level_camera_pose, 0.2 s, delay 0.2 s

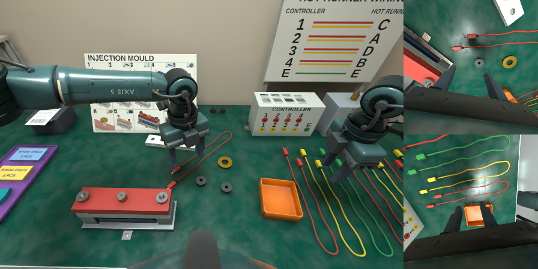R 323 386 287, 1 100 0, -1 0 -100, 40. L -38 402 338, 3 100 -7, 87 1 49, 68. Base. Head 0 43. Camera 528, 0 68 73, 100 0 0
R581596322501600500499500400040 L490600334503600493587501549068 B500500500 E500500

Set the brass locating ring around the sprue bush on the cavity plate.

L514610351499600501587500549068
